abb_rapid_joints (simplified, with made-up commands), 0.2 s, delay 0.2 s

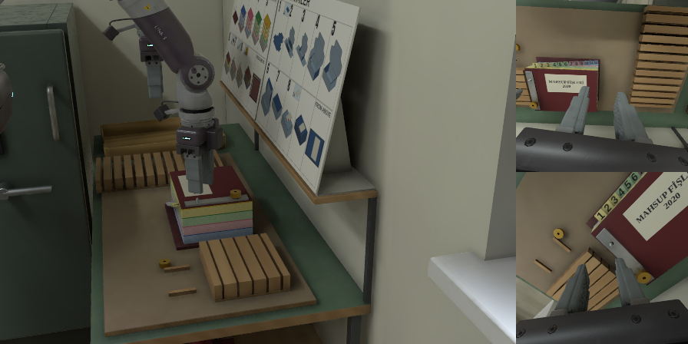R joints -3 46 22 79 0 34 38, 514 -163 921, 0 0 -100, 57 82 0, 38. L joints -16 24 18 94 0 44 9, 455 74 1055, 0 0 -100, 13 99 0, 36. Torso joints 789. Base. Camera 374 -1288 1391, 21 91 -37, 97 -23 -2
T_ROB_R: MoveAbsJ [-3.3,45.5,22.1,78.6,0.1,33.5,37.6], v10, fine, tool0;
T_ROB_R: g_MoveTo 38.1;
T_ROB_L: MoveAbsJ [-16.2,24.0,18.1,94.3,0.1,43.6,8.6], v10, fine, tool0;
T_ROB_L: g_MoveTo 36.1;
Set_torso [789.0];
Set_base [0.0,0.0,0.0];

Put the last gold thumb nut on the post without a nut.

T_ROB_R: MoveAbsJ [-1.0,43.6,22.7,88.6,-1.1,25.5,-11.9], v200, fine, tool0;
T_ROB_L: MoveAbsJ [-16.2,23.0,20.5,92.8,0.1,43.7,8.6], v50, fine, tool0;
Set_torso [790.4];
